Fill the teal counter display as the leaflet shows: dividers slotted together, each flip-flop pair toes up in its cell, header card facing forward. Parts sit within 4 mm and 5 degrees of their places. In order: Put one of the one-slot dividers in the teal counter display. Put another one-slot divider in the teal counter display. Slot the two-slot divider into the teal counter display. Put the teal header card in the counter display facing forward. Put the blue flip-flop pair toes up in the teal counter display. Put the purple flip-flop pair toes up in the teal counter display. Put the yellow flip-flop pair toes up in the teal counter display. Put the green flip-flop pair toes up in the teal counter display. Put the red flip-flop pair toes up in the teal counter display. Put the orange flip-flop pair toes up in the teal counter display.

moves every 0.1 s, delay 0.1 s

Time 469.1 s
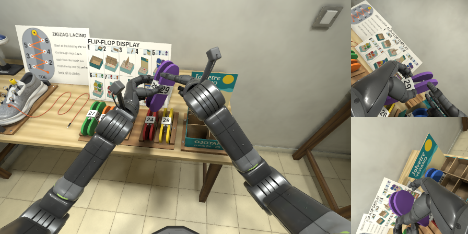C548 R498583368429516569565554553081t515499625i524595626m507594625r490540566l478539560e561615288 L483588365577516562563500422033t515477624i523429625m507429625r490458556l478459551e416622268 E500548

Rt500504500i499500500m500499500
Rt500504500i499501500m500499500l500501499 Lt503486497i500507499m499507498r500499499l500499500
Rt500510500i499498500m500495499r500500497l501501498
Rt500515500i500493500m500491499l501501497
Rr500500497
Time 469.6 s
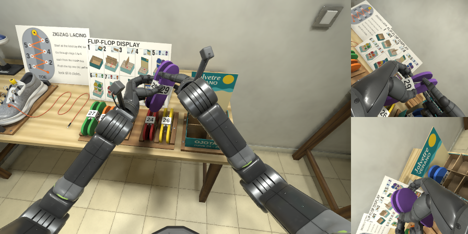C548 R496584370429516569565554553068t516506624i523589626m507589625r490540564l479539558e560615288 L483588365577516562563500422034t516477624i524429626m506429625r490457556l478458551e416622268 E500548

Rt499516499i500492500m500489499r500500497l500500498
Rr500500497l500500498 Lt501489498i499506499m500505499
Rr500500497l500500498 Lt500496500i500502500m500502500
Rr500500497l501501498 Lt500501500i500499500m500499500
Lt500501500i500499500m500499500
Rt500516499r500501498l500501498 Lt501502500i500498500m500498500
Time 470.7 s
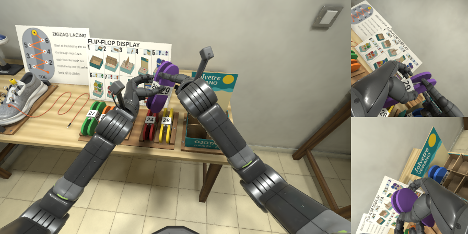C548 R496584370429517569565554553066t515506624i524587626m507589625r490542557l478542551e560615288 L483588365577516562563500422047t515484625i524422626m506423625r490458558l478459554e416622268 E500548

Rr500501499 L499499498r500501507
L493498492l501500502
R501498498500501500500 L485496486r500501504l500500502
R505497493501503498500 L478499482496497502500r500500502
R509495486502507496500 L476503484492493504500
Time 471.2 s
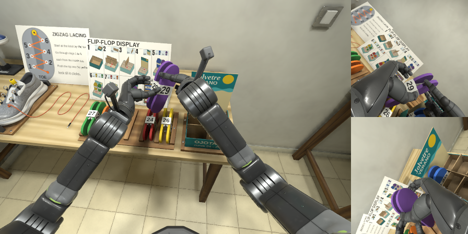C548 R497584369431517570566553553066t515506624i524587626m507589625r490542556l478542551e560615288 L478588361576518563564499423047t515484625i524422625m506423625r490460566l478460559e412622264 E500548

R516494479503511493500 L483508491489490506500l501501501
R521494475504514491500 L491511498488489507500e507498512
R525494474505516490500 L497513503487489508500
R528495475505517490500e505500499 L498514505486489508500
R529496478504517489500e508499501 L499514506486489508500
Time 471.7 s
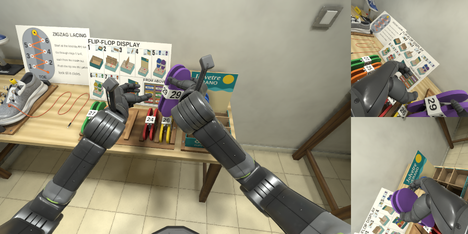C548 R508581359452521585584539538066t515506624i524587626m507589625r490542556l478542551e561616286 L472594361561540569577492437047t515484625i524422625m506423625r490459566l479461560e415621269 E500548

R532497483504517489500t503516499i499493500e510498502 L499514505486488508500
R534499488503517488500e512498501 L498514505486488508500
R537500491503517488500e510502496 L498514506486488508500
R539501493503517488500e506508488 L498513506486489508500
R540503495503517488500e502514482 L499514506486489508500
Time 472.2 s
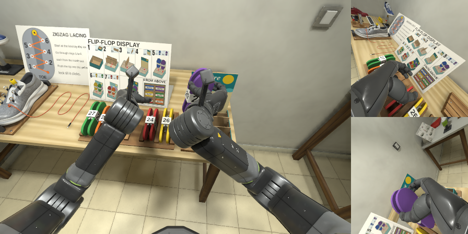C548 R526582353483522596597519513066t516506624i523587626m506588625r490542556l478542551e565617284 L470603364540563567589491455047t515484625i524422625m506423625r490459566l479461560e426619280 E500548

R540503497503516488500e501515480 L498513506486488507500
R538504500503516488500e506510485 L498514506486488507500
R532508514503513491500 L498514506487489508500
R524512529502509494500t500516499 L498514506487489508500
R514512532501505497500 L498514507487489507500e529494511
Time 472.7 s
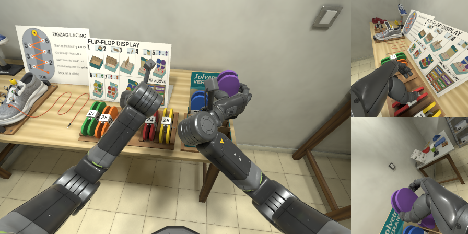C548 R544586359509519598600501490066t516506624i523587626m506588625r490542556l478542551e568620279 L467611367518581555597495476047t515484625i524422625m506423625r490459566l479461560e435614289 E500548

R506508524 L498512507488490506500e541500503
R501503513 L498510504490492505500e539503498
R500501504 L499507501493494504500e527501498
L499503500e513500500
L499501500499499501500e505499500
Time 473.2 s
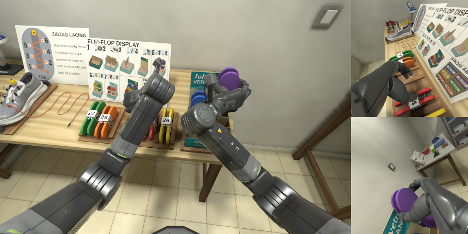C548 R546588366511518598599500489066t516506624i523587626m506588625r490542556l478542551e568619281 L466616369506590544599499489047t515484625i524422625m506423625r490459566l479461560e450614289 E500548

hold
L499499499
hold
hold
hold
hold
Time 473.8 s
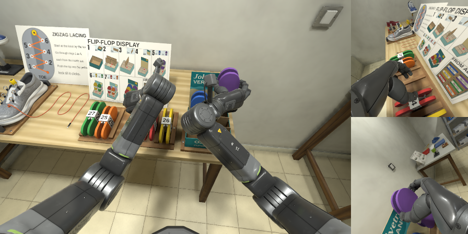C548 R546588366511519598599500489066t516506624i523587626m506588625r490542556l478542551e568619280 L466617369505590543599500489047t515484625i524422625m506423625r490459566l479461560e450614289 E500548

hold
R499498499 L499499499
hold
R499498499 L499499499
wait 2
R498507498501499498500
R498516498501499496500
R499526498
R500529499e506506489
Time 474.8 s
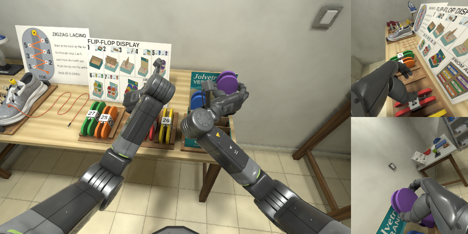C548 R545594365511517598599497490066t516506624i523587626m506588625r490542556l478542551e569621278 L466617369505590543599500489047t515484625i524422625m506423625r490459566l479461560e450614289 E500548

R499533499e506506488
R500532499e504506489
R499529498500499500500
R499523498
R499517498
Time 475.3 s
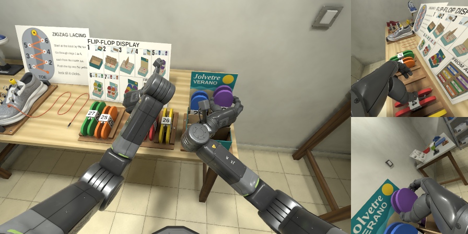C548 R545609365510517598599497490066t516506624i523587626m506588625r490542556l478542551e570624272 L466617369505590543599500489047t515484625i524422625m506423625r490459566l479461560e450614289 E500548

R500511499t500516499r500501500
R500507499
R500504499
hold
hold
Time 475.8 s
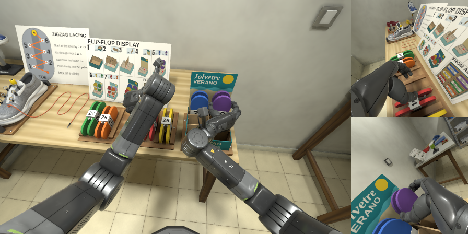C548 R545613365510517598599497490066t515506624i523587626m507588625r490543556l478542551e570625271 L466617369505590544599500489047t515484625i524422625m506423625r490459566l479461560e450614289 E500548

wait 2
R499498500
R499497500500501501500
hold
R500497500500500502500
R500498500500500501500
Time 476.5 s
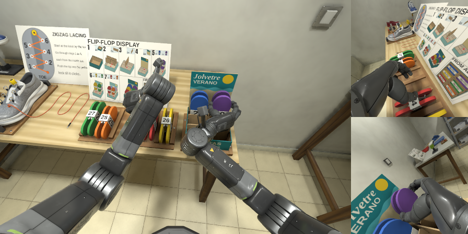C548 R545613366511518598599498489066t515506624i523587626m507588625r490543556l478542551e570625271 L466617369505590543599500489047t515484625i524422625m506423625r490459566l479461560e450614289 E500548

R500499499
R499501499
hold
hold
hold
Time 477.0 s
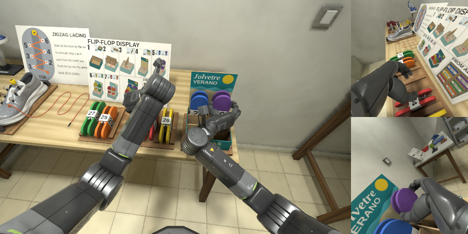C548 R545613366511518598599499489066t515506624i523587626m507588625r490543556l478542551e569625271 L466617369505590543599500489047t515484625i524422625m506423625r490459566l479461560e450614289 E500548

R500500499t500508500i500497500m500495500
Rt499500500i499500500m499500500
Rt500499500i500501500m500501500
Rt500499500i500502500m500502500
Rt500498500i500502500m500502500
Rt500497500i500503500m500503500
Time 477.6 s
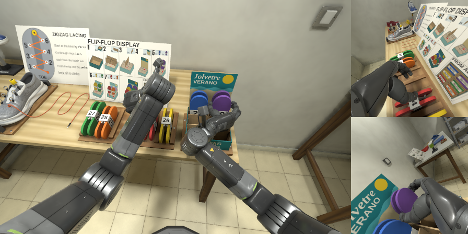C548 R545614366511518598599499490071t516504624i524589626m507591625r490543556l478542551e570625271 L466617369505590543599500489047t515484625i524422625m506423625r490459566l479461560e450614289 E500548

R500499499
Ri500501500m500501500r500499502l500499501
Rm500499500r500500504l500498505
Rr500499504l500499504
Rl501498504
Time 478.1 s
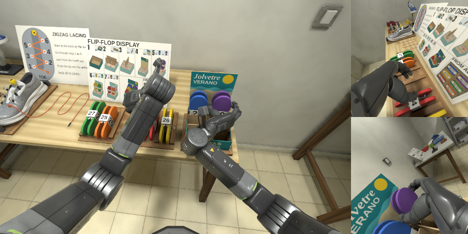C548 R545614366511518598599499490075t516501624i524591626m507592625r490543560l478540554e570625271 L466617369505590544599500489047t515484625i524422625m506423625r490459566l479461560e450614289 E500548

Rr500497504l501499504
Rr500498505l501499504
R500498498l500500503 L501499499
R499497491 L508498498
R498495483r500500501 L517497497e518499499
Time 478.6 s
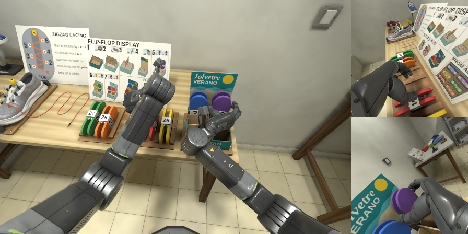C548 R545613365511518598599499489075t516501624i524591626m507592625r490540565l479539559e570625270 L467617369505590543599500489047t515484625i524422625m506423625r490459566l479461560e451614289 E500548

R497488475e496509483 L529495496e530497498
R498480472t499498500i500503500m500503500 L538496495e537495497
R501466474500498500500t499496500i500505500m500505500 L545497494
R507458479500495500500e507501494 L544502494
R518468480499490500500t500498500e520503480 L533515496500500501500e515496498
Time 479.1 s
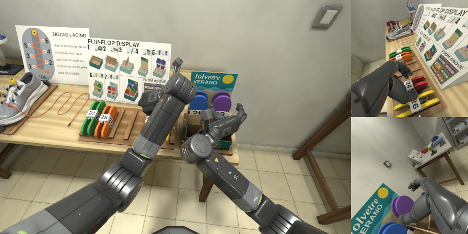C548 R546601353507518598600499493083t515498624i524596626m507596625r490540566l479539559e570628265 L485616367505590544599500489047t515484625i524422625m506423625r490459566l479461560e467611288 E500548

R526485476498485500500 L520526497e499501499
R530497474498482500500 L507526498e491504500
R528501476498483501500 L501518498e491503500
R522502482499487501500 L499510499500500499500e492502501
R514501488499491500500 L498505499e494500502
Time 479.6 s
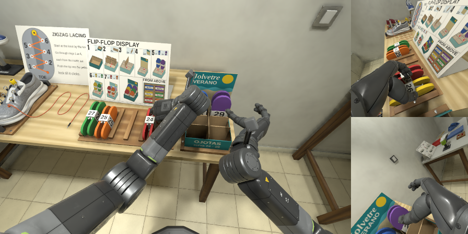C548 R558599342481522596598500519084t515497624i524596626m507597625r490540566l479539559e594624247 L490626366504590544599501489047t515484625i524422625m506423625r490459566l479461560e464612288 E500548

R506500493 Le496499502
R501499497500498500500
R500499499500499500500
hold
hold
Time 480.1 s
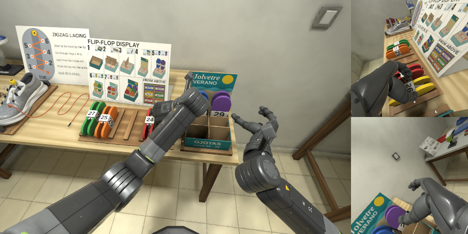C548 R560599341477522595597500524084t515497624i524596626m507597625r490540566l479539559e600621244 L490627366505590544599500489047t515484625i524422625m506423625r490459566l479461560e463612288 E500548

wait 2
L499499500
hold
R498499500
hold
R498500500
hold
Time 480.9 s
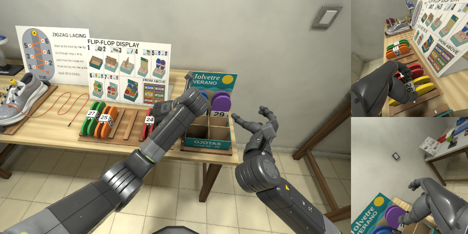C548 R559599341477522595597500524084t515497624i524596626m507597625r490540566l479539559e600621244 L490627366505590543599500489047t515484625i524422625m506423625r490459566l479461560e463612288 E500548

hold
hold
L500505499
L501511499e497502500
L501514499e495502501
L499512500t500497500i500502500m500503500e494501502
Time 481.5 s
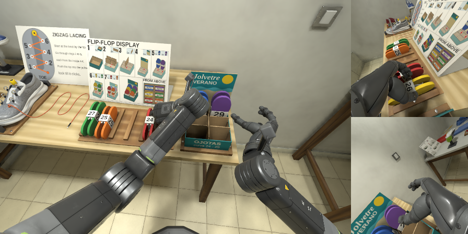C548 R559599341477523595597500524084t515497624i524596626m507597625r490540566l479539559e600622244 L491630366505590544599500489047t515484625i524422625m506423625r490459566l479461560e462612289 E500548

R499498500 L499510500t500491500i500508500m500508500e495500501
L499509500t500488500i500511500m500512500e495500501
L499506499t500492500m500507500e497500501
Lt500497499i499498500m500500499r500500499l500500499
Lt500490497i499500499m500501498r500500497l500500498
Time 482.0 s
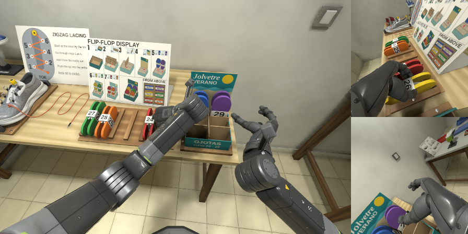C548 R559599341477522595597500524084t515497624i524596626m507597625r490540566l479539559e600621244 L491634366504590544599501489035t516479625i524429626m506429626r490459566l479461560e460612289 E500548

Lt500485496i499503499m500505498l501500497
Lt500487497i499505499m500506498r500500497
Lt500486497i499508499m500509498r500500497l501499497
Lr500500497
L499495500r500500497l500500498
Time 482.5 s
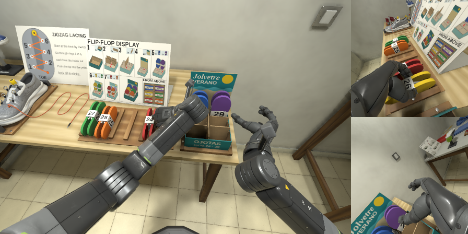C548 R559599341477522595597500524084t515497624i524596626m507597625r490540566l479539559e599621244 L491634366505590544599500489033t516476624i523428625m507428625r490460562l479461556e460612289 E500548

L499485500t499486497r500500497l500500498e495493509
L500471500e503493507
L499458500r500499497l500499498e522496497
L499453498502502498500e526501489
L497454496507506496500
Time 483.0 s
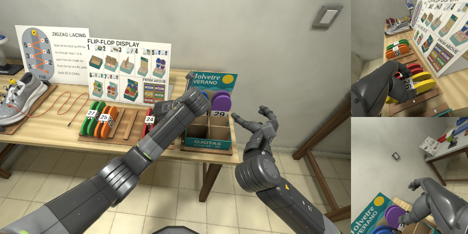C548 R559599341477523595597500524084t515497624i524596626m507597625r490540566l479539559e600621244 L491622366505590543599500488033t515477624i523429625m507428625r490459558l479460552e466610289 E500548

L494461496512509495500t501485497i500506499r500499499l500499499e486506498
L493471496514510493500e473509500
L492480497513511493500e467509499
L493484498513511493500r499499499l500499499e464509498
R495497501499499501500 L494485499514511493500e466509496
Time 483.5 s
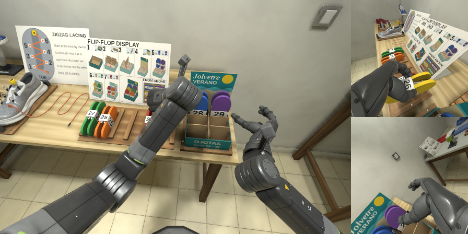C548 R559599341477522595597500524084t515497624i524596626m507597625r490540566l479539559e600621244 L489606365522578558596494472033t515477624i524429625m507428625r490458556l478459551e454614288 E500548

R487495504498497503500 L494487498514512492500e469511491
R475491508497495506500 L493487498513512492500
R464487512496492509500 L492487499513511492500
R456485515495490511500 L492488500514511492500t502485496r500499500e469509486
R452484517494489511500 L492489500514511492500e465506486
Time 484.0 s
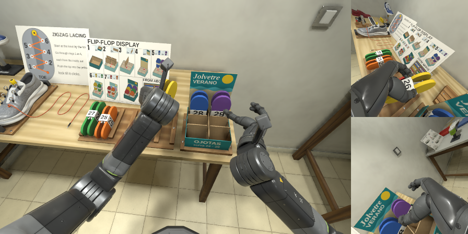C548 R548595345467524591594511532084t515497624i524596626m507597625r490540566l479539559e589625255 L488599366544559568587490452033t515477624i524429625m507428625r490457556l478458551e439619282 E500548

R452484517494489511500 L492489500514511493500e466505485
R452484517494489512500 L493489499513511493500e469506483
R452484517494489512500 L493489499514512492500
R452483517494489512500e465492534 L493488499514512492500
R454484517495489512500e478485536 L493489500513511493500
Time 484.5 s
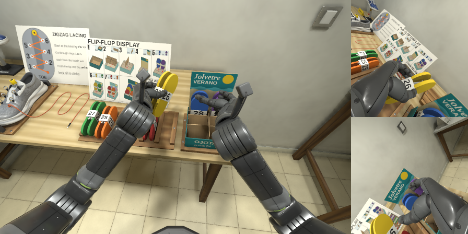C548 R524588353446524580583533546084t515497624i524596626m507597625r490540566l479539559e571624272 L485593366564536568575493434033t515477624i524429625m507428625r490457556l478458550e424622274 E500548

R456485516495490511500e489480537 L494489500513510493500
R464488513495492509500e494480531 L496491500511509494500
R474490509496494507500e493486520 L497493499508507495500
R485494504498496504500 L498495499505504497500
R494497502499498502500
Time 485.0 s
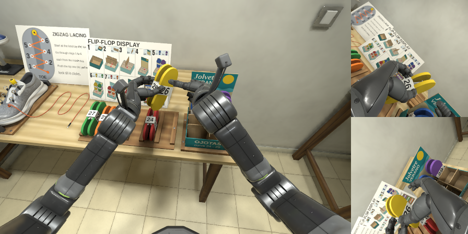C548 R505582360432520570569549553084t515497624i524596626m507597625r490540566l479539559e566617285 L484589366576517562563499423033t515477624i524429625m507428625r490457556l478458550e416622268 E500548

R498498500500499501500
L501498499501500500500
Lt502486497i499507498m499509497
hold
hold
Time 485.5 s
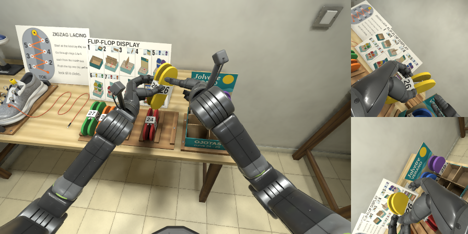C548 R504582360430519569568550554084t515497624i524596626m507597625r490540566l479539559e566616285 L483588366577516562563500422033t516477624i523429625m506429625r490457556l478458550e415622268 E500548

hold
R501499498
R503499498
L502499498
hold
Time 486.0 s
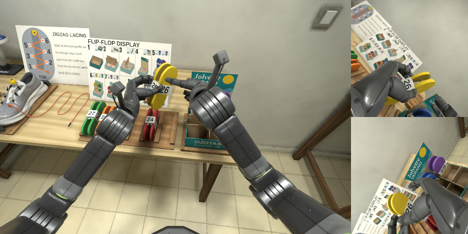C548 R504582360430520569568550554084t515497624i524596626m507597625r490540566l479539559e566617285 L483588366577516562563500422033t516477624i523429625m506429625r490457556l478458550e415622268 E500548

hold
L500498499
hold
R498500502499500501500
R492503508499499502500
R487505514498499502500
R484507517
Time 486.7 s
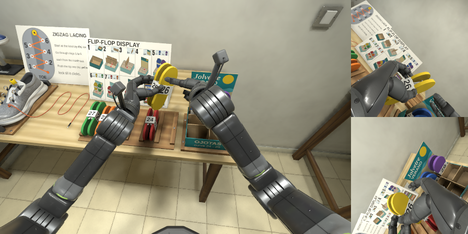C548 R502583362430519568566552554084t515497624i524596626m507597625r490540566l479539559e564616286 L484588366577516562563500422033t516477624i523429625m506429625r490457556l478458550e416622268 E500548

R484505516499500501500t500506500i500496500m500495500
R486504514t500512500i500490500m500489500
R490501509500500501500t500513500i500489500m500488500
Rt500505500i500490500m500490500
R499499500t500501500i500501500m499500500 Lt500485497i500507499m500507499
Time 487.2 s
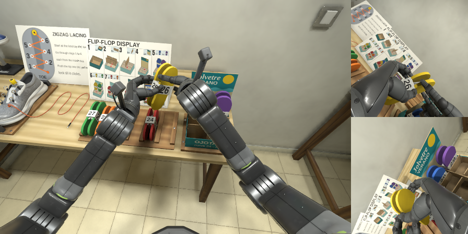C548 R496585369429519568566553553066t515507624i524587626m507587625r490540566l479539559e559615288 L483588366577516562563500422033t516477624i523429625m506429625r490457556l478458550e416622268 E500548

Rt500507500i500499500m500498500
Rt501514500i499497500m500495500r500500497l500500498
Rt501518499i499493500m500492499l501500497
Rt501516499i499492500m500491499r500500497 Lt500486497m500509497
Rt501516499i499491500m500490499r500500497l501501497 Lt500489498i500506499m500507498
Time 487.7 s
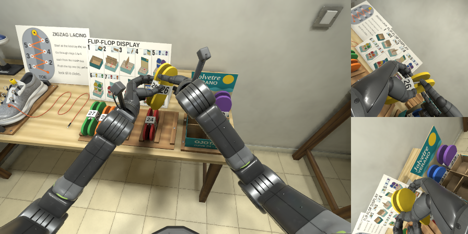C548 R495585369429519568566553553064t515509624i524587626m506588625r490540563l479539557e559615288 L483588366577516562563500422033t515476624i524428625m506428625r490457556l478458550e416622268 E500548

Rr500500497 Lt500496499i500502499m500503499
Rr500500497l500500498 Lt500501500i500499500m500499500
Rr500500497l500500498 Li500499500m500499500
L501499499t500502500i500498500m500498500
Rr500501498l500501498 Lt500502500i500498500m500498500
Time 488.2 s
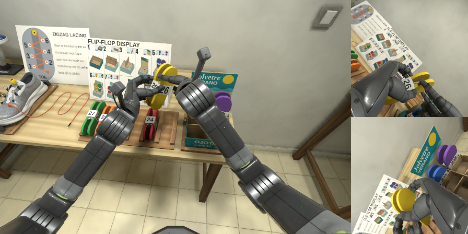C548 R495585369429519568566553553064t515508624i523587626m506587625r491540559l479540553e559615288 L484588366577516562563500422037t515478624i524426625m506427625r490457556l478458550e416622268 E500548

Lt500506500i500495500m500495500r500501501l500500501
Lr500502504l500502504
Rr499501499l500501499 Li500498500m500498500r500501503l501503504
Lr500501506l501501503
L500499498l501502503
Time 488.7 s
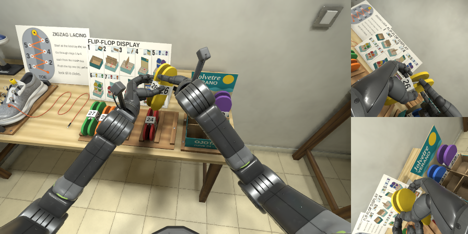C548 R495585369429519568566553553064t515508624i523587626m506587625r490541557l478541552e558615288 L484588366577516562563500422047t515484624i524422625m506422625r490458559l478460554e416622268 E500548

Rr500502499 L494497493l501502503
R501499498e503499502 L485496487r500500502l501501503
R503499495501503498500 L472497483498498501500r500500502
R506499492502506496500 L462500483496495502500r500500502e469491482
R509499488503510493500 L458505491493492504500l500500501
